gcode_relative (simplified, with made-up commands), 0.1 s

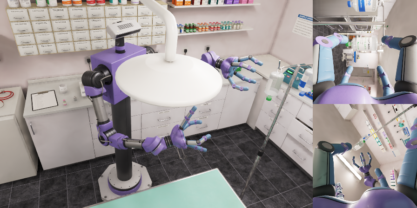R 716 -115 428, 65 70 31, -70 70 -12, 111, tips 0 -65 179, 146 0 157, 0 65 179, -146 0 158. L 826 177 671, 100 -7 -4, 8 70 71, 134, tips 0 77 178, 77 0 179, 0 -77 179, -77 0 179. Camera 1022 -1026 1211, -46 68 -57, 81 58 4

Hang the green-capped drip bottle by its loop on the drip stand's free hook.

M2
